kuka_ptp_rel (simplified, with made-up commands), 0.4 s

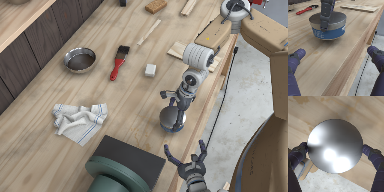R joints 91 36 -101 118 -71 -17 -129, 380 -201 76, 23 13 -97, 48 -88 0, 93, tips 0 -56 146, 0 53 147. L joints -13 -1 -38 102 -17 -20 82, 301 -113 48, 53 -81 -26, -84 -55 0, 113, tips 0 65 146, 0 -64 147. Torso joints 586. Camera 189 398 1019, 28 -54 -79, -90 -43 -3

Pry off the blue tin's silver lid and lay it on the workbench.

R: PTP_REL {A1 -2.93, A2 -3.87, A3 -1.91, A4 -0.91, A5 1.94, A6 -4.08, A7 1.19}
R: GRIP(78.2)
L: PTP_REL {A1 0.02, A2 -0.02, A3 -0.01, A4 -0.21, A5 0.03, A6 0.15, A7 -0.06}
L: GRIP(113.2)
SET_torso({t1 0.8})
